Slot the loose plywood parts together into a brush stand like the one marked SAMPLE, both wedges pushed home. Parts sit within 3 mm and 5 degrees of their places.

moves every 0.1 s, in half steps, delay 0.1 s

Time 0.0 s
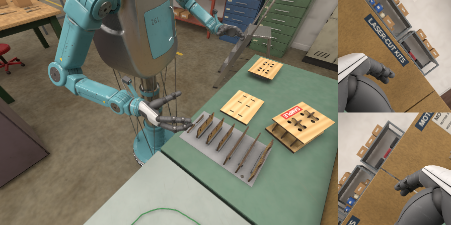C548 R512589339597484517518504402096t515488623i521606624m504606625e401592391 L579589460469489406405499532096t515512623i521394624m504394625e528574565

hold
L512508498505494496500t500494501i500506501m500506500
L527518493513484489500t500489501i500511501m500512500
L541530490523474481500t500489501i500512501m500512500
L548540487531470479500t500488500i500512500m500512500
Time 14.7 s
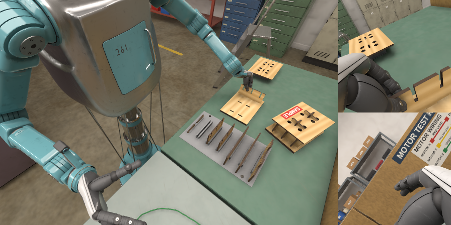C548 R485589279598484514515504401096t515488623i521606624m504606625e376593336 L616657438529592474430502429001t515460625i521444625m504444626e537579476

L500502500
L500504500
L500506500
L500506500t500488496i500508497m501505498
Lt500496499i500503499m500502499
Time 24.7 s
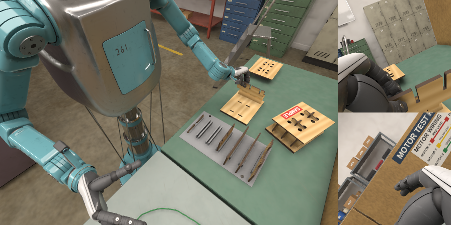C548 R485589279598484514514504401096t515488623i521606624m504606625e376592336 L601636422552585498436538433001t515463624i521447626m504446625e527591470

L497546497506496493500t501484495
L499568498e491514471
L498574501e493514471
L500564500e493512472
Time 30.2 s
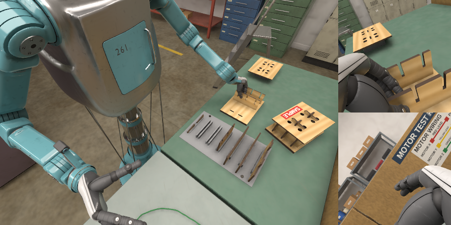C548 R485589279598484514514504401096t515488623i521606624m504606625e376592336 L605658427531592475433502425017t515469625i521438625m504437625e527590471

L493418505501502502500
L493406492503506501500
L492410475504516500500
L485440446513532499500e520480503
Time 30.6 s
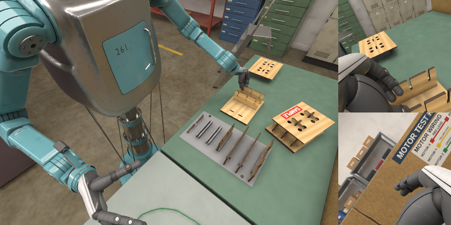C548 R485589279598484514515504401096t515488623i521606624m504606625e376592336 L603642427530592475432503427017t515469625i521438625m504437625e529586479

L475474420520548501500
L466494404526558500500
L460498400527560498500
L453498398529560497500
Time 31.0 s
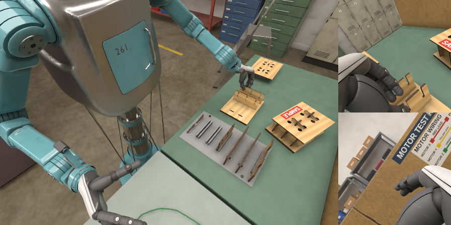C548 R486589279598484514514504401096t515488623i521606624m504606625e376592336 L598634412523595479413511452017t515469625i521438625m504437625e533584476

L447500398530558499500e518506454
L441500401532558498500e520504447
L433500402533556497500e515506440
L427500402536554499500e511506429
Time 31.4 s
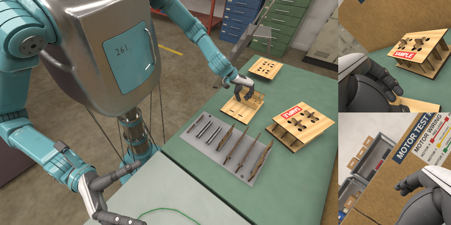C548 R485589279598484514514504401096t515488623i521606624m504606625e376593336 L587634391518598493402518496017t515469625i521438625m504437625e536585466

L424500401539554500500e511506418
L425500398539552500500e508502406
L428502393539550502500e503496393
L435502390538548502500e497490383
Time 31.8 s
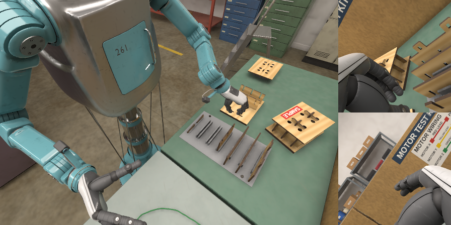C548 R485589279598484514514504401096t515488623i521606624m504606625e376593336 L571634371520597513409514539017t515469625i521438625m504437625e538586448

L443508395536542503500e487486387
L465534432522526502500e481496424
L484558472509512501500
L497560497
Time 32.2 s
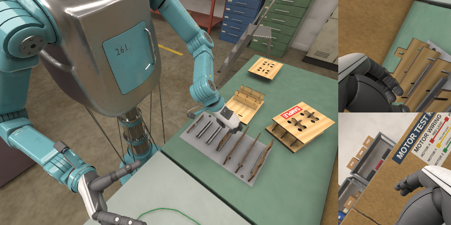C548 R485589279598484514514504401096t515488623i521606624m504606625e376592336 L560636352525593529423501564017t515469625i521438625m504437625e536584426

L501542502
L500522500
hold
hold
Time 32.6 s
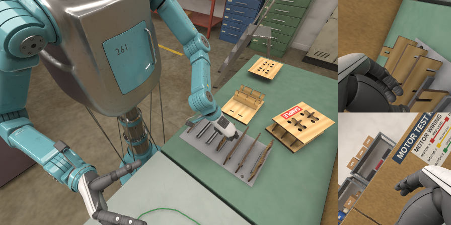C548 R486589279598484514514504401096t515488623i521606624m504606625e376592336 L560647351525592530425499566017t515469625i521438625m504437625e533587425

hold
L501500502
hold
L501504502
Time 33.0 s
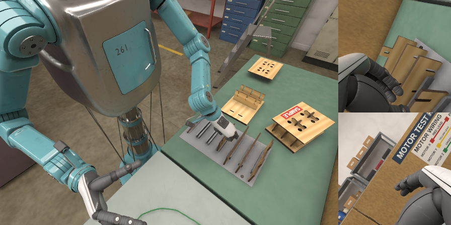C548 R485589279598484514515504401096t515488623i521606624m504606625e376592336 L560647351525592529425499566017t515469625i521438625m504437625e533587425

L504512505
L507522508
L508530510
L508532510
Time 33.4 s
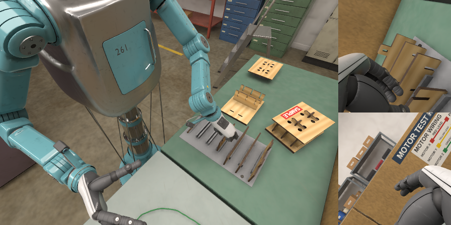C548 R485589279598484514515504401096t515488623i521606624m504606625e376592336 L560648352525592530425499566017t515469625i521438625m504437625e532587426

L508532510
L507528508
L507522508
L504514505
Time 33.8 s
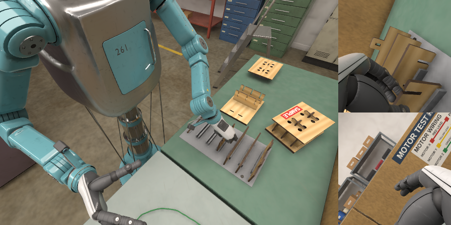C548 R485589279598484514515504401096t515488623i521606624m504606625e376592336 L562656354525592530425499566017t515469625i521438625m504437625e531589426

hold
L500502500
hold
Lt500494499i500504500m500505500
hold
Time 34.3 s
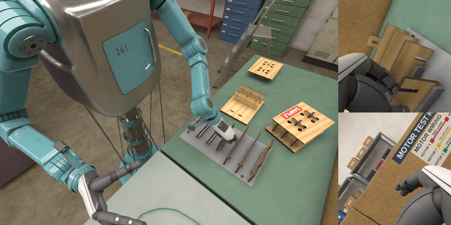C548 R485589279598484514515504401096t515488623i521606624m504606625e376592336 L563658355525592530425500566017t515469625i521438625m504437625e531589427

Lt500494500i500504500m500505500
Li500504500m500505500
Lt500497500i500504500m500505500
Lt500496500i500504500m500505500
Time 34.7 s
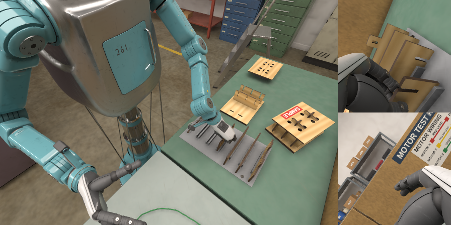C548 R485589279598484514515504401096t515488623i521606624m504606625e376592336 L563658355525592529425500566006t515463624i521442625m504443625e531589427

Lt500500499i500504500m501500500
Lt500498499i500501500m501502499
Lt501492497i500503498m500504498
Lt501485496i500506497m500506498
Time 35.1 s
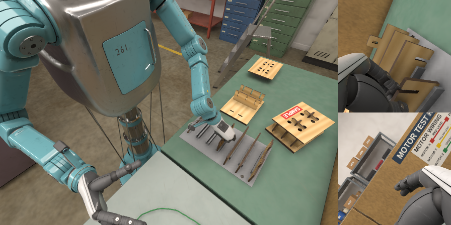C548 R485589279598484514515504401096t515488623i521606624m504606625e376592336 L563658354525592529425500566004t515464625i521445626m504445626e531589427

Lt502482494i500509496m500506497
Lt501484494
hold
Lm501507497
hold
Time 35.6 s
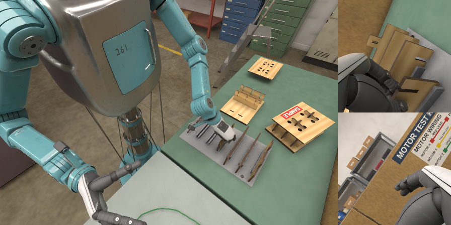C548 R485589279598484514515504401096t515488623i521606624m504606625e376592336 L563658355525592529425500566001t515461624i522446625m504446626e531589427

hold
L500490500
L500474500
L500448500e522486511
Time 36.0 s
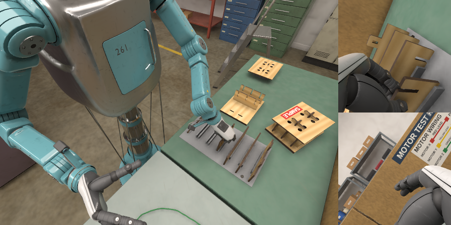C548 R485589279598484514515504401096t515488623i521606624m504606625e376592336 L563657355525592529425499566001t515462624i522446625m505445626e531589427

L500424500e529480512
L500400500e533474513
L503386501e536468509
L507392512502508506500
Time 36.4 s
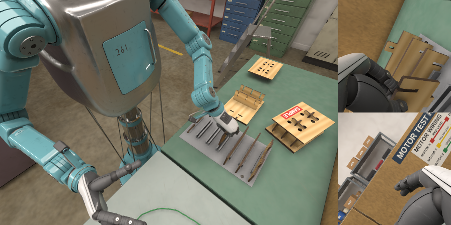C548 R486589279598484514515504401096t515488623i521606624m504606625e376592336 L562645355526592529425500566001t516461624i522446625m505446626e536585430

L517412526505520513500
L527444545508536520500t502485495
L536472563510550526500
L540486573510558526500
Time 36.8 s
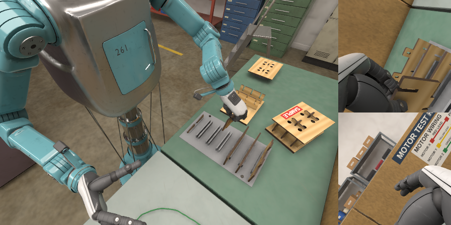C548 R485589279598484514515504401096t515488623i521606624m504606625e376593335 L565624358523593528433494574001t516461624i522446625m505446626e545578438

L538490573509562522500
L533494573508564514500
L531498574506566509500
L529500573507566502500
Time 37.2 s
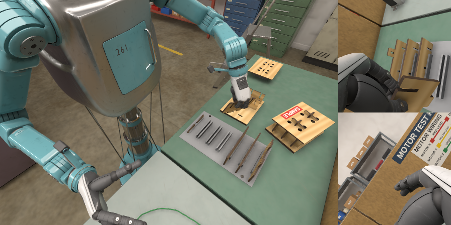C548 R486589279598484514515504401096t515488623i521606624m504606625e376592335 L573621375520594526477479595001t516462624i522446625m505446626e550569457

L527504569507564495500
L524508566509564490500
L521510563509564486500
L519510559510562483500
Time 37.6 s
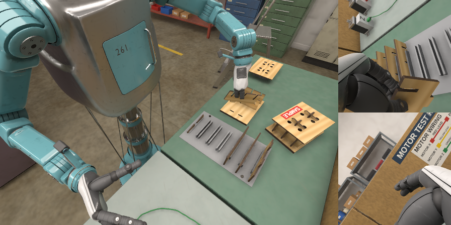C548 R485589279598484514515504401096t515488623i521606624m504606625e376593335 L579622389534592518522474594001t516462624i522446625m505446626e550563470

L518512557512562480500
L517522554512556480500
L514536546510548483500
L508548527507528491500
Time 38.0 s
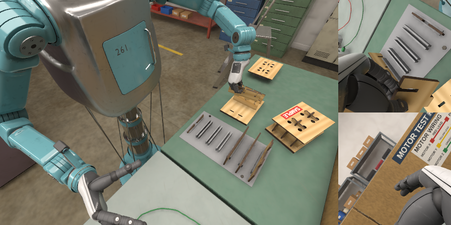C548 R485589279598484514515504401096t515488623i521606624m504606625e376593336 L583625401551586506555462574001t516462624i522446625m505446626e549559478

L504554509503510497500
L500544500e500512489
L499528498
hold
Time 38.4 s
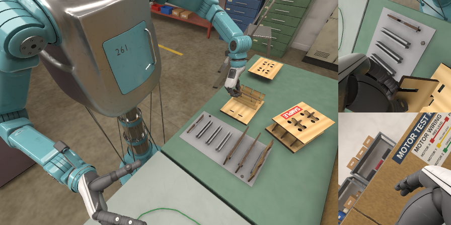C548 R486589279598484514514504401096t515488623i521606624m504606625e376593336 L584635404555583502563457565001t516462624i522446625m505446626e548561478

L500504500
hold
hold
L500512500498504501500
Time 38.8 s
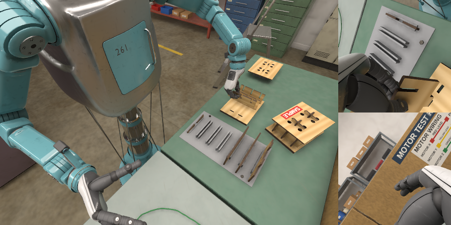C548 R485589279598484514514504401096t515488623i521606624m504606625e376592336 L584636404555583502562457566001t516462624i522446625m505446626e548562478

L503526501496510500500
L503550501
L500566500498502501500
L498568501
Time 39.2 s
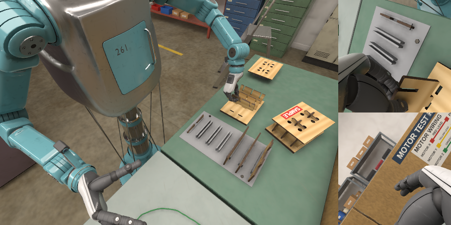C548 R485589279598484514515504401096t515488623i521606624m504606625e376592336 L585644404555583498565459564001t516462624i522446625m505446626e547564477

L498558501
L500540500
L500524500
L500510500
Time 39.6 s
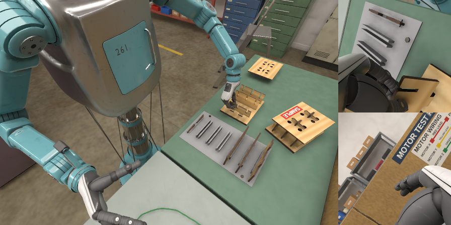C548 R485589279598484514514504401096t515488623i521606624m504606625e376593336 L585655404555584497565459564001t516462624i522446625m505446626e546570473

hold
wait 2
L497502499500502500500
L497504497500504500500
L499506498
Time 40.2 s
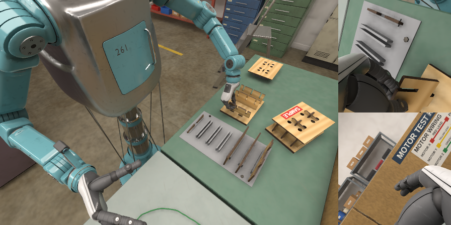C548 R485589279598484514515504401096t515488623i521606624m504606625e376592336 L585656404555583497566459563001t516462624i522446625m505446626e545570472

L500506500
L500504500
L497504499t503485495m500508496
L497502499499500503500
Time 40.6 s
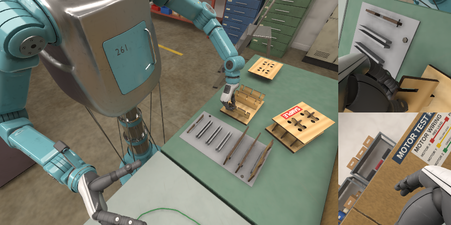C548 R485589279598484514515504401096t515488623i521606624m504606625e376592336 L584657404555584496566459563001t516462624i522446625m505446626e545571472

L499502498498500505500
L503498503494500507500
L507496506489500511500
L508496510486500514500
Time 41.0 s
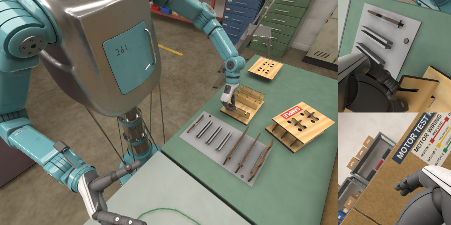C548 R485589279598484514515504401096t515488623i521606624m504606625e376592336 L584657403552585495568462563001t517462624i522446625m505446626e545571472

L510496509486500514500
L510498509485500512500
L508498510485500512500
L508498510487500511500
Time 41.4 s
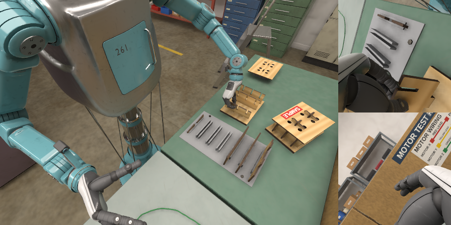C548 R485589279598484514515504401096t515488623i521606624m504606625e376592336 L586657405544589486571476567001t517462624i522446625m505446626e544572473

L510500509487500511500
L510500509487500511500
L510500509487500511500
L509504507489500511500
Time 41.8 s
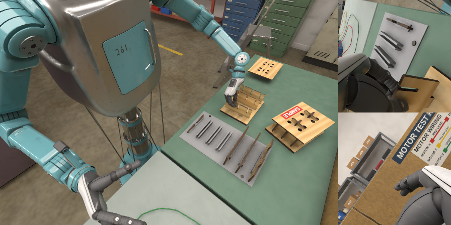C548 R485589279598484514515504401096t515488623i521606624m504606625e376592336 L587656407537590478572487568001t517462624i522446625m505446626e543574472

L507506506493500509500
L506508504494498507500
L506508504495498504500
L503508503497500503500
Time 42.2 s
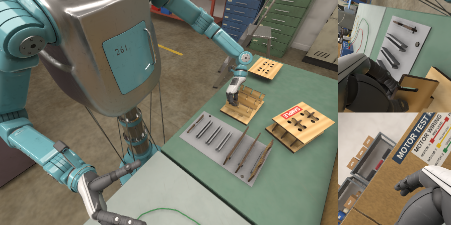C548 R485589279598484514515504401096t515488623i521606624m504606625e376592336 L588656408530591471572498569001t517462624i522446625m505447625e543576469

hold
Lt501485494m500506497
hold
L499504498
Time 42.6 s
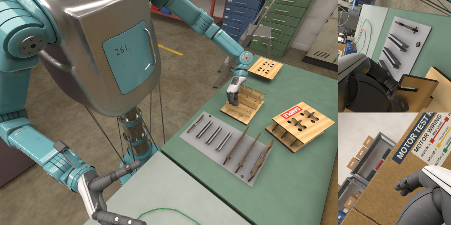C548 R485589279598484514515504401096t515488623i521606624m504606625e376592336 L589656409529591469572500569001t517462624i522446625m504447625e543576468

L499496498504500499500
L497490497507500495500e505482517
L492490490515500488500
L488496485525502481500
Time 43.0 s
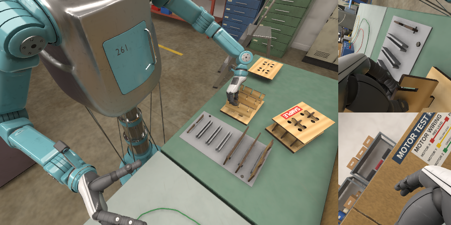C548 R486589279598484514514504401096t515488623i521606624m504606625e376592336 L588655408531591473572496569001t517462624i522446625m504447625e543575470

L486502482528502478500
L486502482526500479500
L487502484523500482500
L490502487520500486500
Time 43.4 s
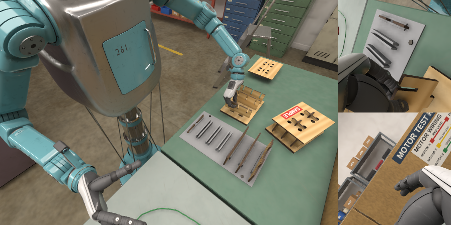C548 R486589279598484514515504401096t515488623i521606624m504606625e376592336 L586655405545589490571472565001t517462624i522446625m504447625e545571472

L492502490515500490500
L496500495509500494500
L499500498503500497500
hold
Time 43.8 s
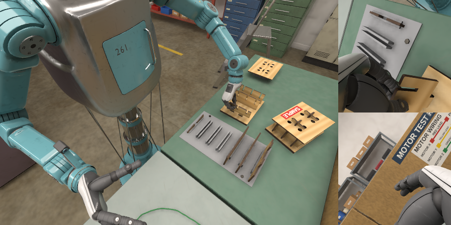C548 R485589279598484514514504401096t515488623i521606624m504606625e376592336 L585656404550586498568461562001t517462624i522446625m504447625e547569470

hold
hold
L497500499502502499500
L497502499503504501500
L497504499503506501500t500484494
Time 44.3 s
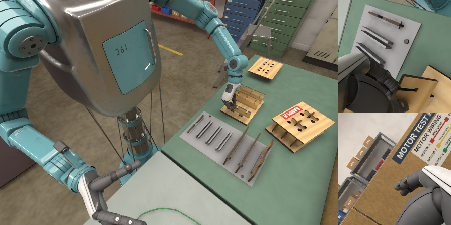C548 R485589279598484514514504401096t515488623i521606624m504606625e376592336 L585656404551586498568461561001t517462624i522446625m504447625e547569470

L497506499502504499500
L498506501
L498506501
L499504498
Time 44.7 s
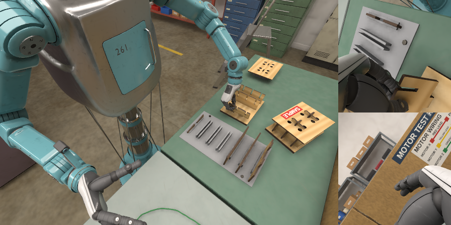C548 R485589279598484514515504401096t515488623i521606624m504606625e376592336 L584657404551586498570460559001t517462624i522446625m504447625e547570469

L499502496
L500500500495500504500
L504498505490500508500
L508496510487500511500
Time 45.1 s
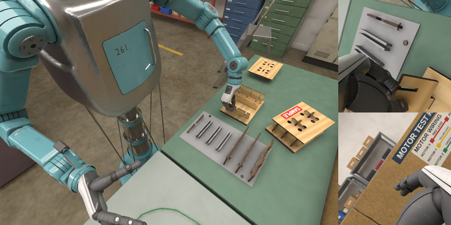C548 R485589279598484514515504401096t515488623i521606624m504606625e376592336 L584657403549587496571463560001t517462624i522446625m504447625e547570469

L510496509486500514500
L508496510486500514500
L508496510486500514500
L510498509486500514500
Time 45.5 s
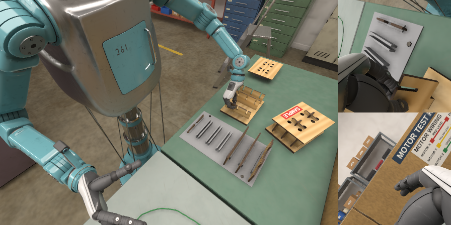C548 R486589279598484514515504401096t515488623i521606624m504606625e376592336 L586657405541591487574476563001t517462624i522446625m504447625e546571470

L510500509487500511500
L510500509487500511500
L508500510487500511500
L507502508489500511500
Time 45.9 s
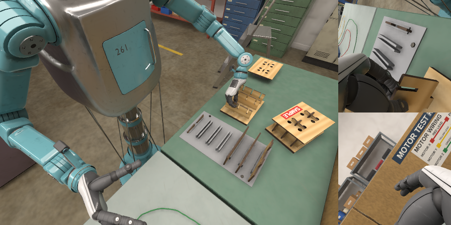C548 R485589279598484514515504401096t515488623i521606624m504606625e376592336 L587657406533592480575487565001t517462624i522446625m504447625e545573469

L507504508491500510500
L507504506492500507500
L504502505493500505500
L501502504495500504500
